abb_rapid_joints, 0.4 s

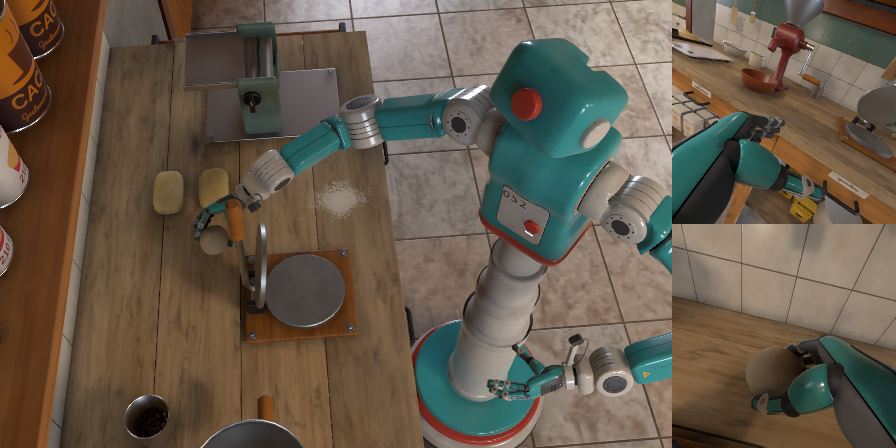R joints 20 59 -6 76 40 -36 71, 427 -415 72, 63 26 -73, 51 -85 13, 48, tips 10 3 83, 13 62 84, 3 60 83, -8 59 80, -18 59 72. L joints 8 77 -43 119 30 14 107, 294 123 74, 6 -97 -25, -100 -7 2, 63, tips 10 8 81, 14 -69 82, 3 -70 83, -8 -70 80, -19 -69 68. Torso joints 407. Camera 811 231 1221, -40 -36 -84, -65 76 -2
T_ROB_R: MoveAbsJ [20.5,58.8,-6.3,75.8,40.5,-35.8,71.2], vmax, fine, tool0;
T_ROB_R: g_MoveTo 48.1;
T_ROB_R: Set_thumb [10.0,3.3,82.7];
T_ROB_R: Set_index [13.4,62.3,83.8];
T_ROB_R: Set_middle [2.6,60.4,82.7];
T_ROB_R: Set_ring [-8.3,58.7,80.5];
T_ROB_R: Set_little [-18.3,59.1,72.0];
T_ROB_L: MoveAbsJ [8.0,77.3,-42.6,119.2,30.0,14.0,107.4], vmax, fine, tool0;
T_ROB_L: g_MoveTo 63.4;
T_ROB_L: Set_thumb [9.9,7.6,81.4];
T_ROB_L: Set_index [13.9,-69.4,82.1];
T_ROB_L: Set_middle [2.6,-69.7,82.7];
T_ROB_L: Set_ring [-8.3,-70.2,80.2];
T_ROB_L: Set_little [-18.6,-68.6,67.6];
Set_torso [406.8];

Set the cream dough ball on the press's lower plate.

T_ROB_R: MoveAbsJ [15.1,61.8,-3.4,80.0,41.4,-35.9,74.1], vmax, fine, tool0;
T_ROB_R: g_MoveTo 32.7;
T_ROB_R: Set_thumb [9.9,8.5,82.8];
T_ROB_R: Set_index [13.4,61.3,83.8];
T_ROB_R: Set_middle [2.8,55.8,82.7];
T_ROB_R: Set_ring [-8.5,58.4,80.5];
T_ROB_R: Set_little [-17.3,59.1,72.0];
T_ROB_L: MoveAbsJ [7.7,77.5,-42.3,119.5,30.3,14.0,107.2], vmax, fine, tool0;
